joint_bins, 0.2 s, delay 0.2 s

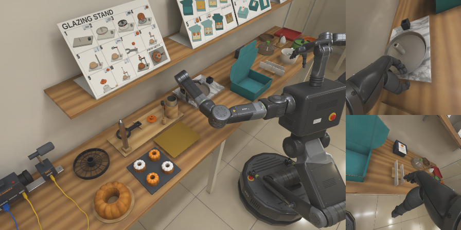R joints 15 139 40 131 114 -61 67, 400 -177 191, 0 0 -100, 100 0 0, 96, tips 15 -12 123, 21 106 124, 4 106 125, -13 107 122, -28 104 102. L joints 96 90 -65 76 110 -85 -43, 445 576 48, -13 1 -99, -84 53 12, 28, tips 15 -25 124, 24 -68 125, 10 -67 123, -10 -40 66, -21 -39 60. Torso joints 114. Base. Camera -596 1042 987, 68 -24 -69, -33 -94 0

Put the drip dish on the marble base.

128 128 128 128 128 128 128 255 128 128 128 128 128 128 128 128 128 128 128 128 128 128 128 139 143 116 155 121 138 158 39 128 128 128 128 128 128 128 128 129 128 128 128 128 128 128 128 128 128 128
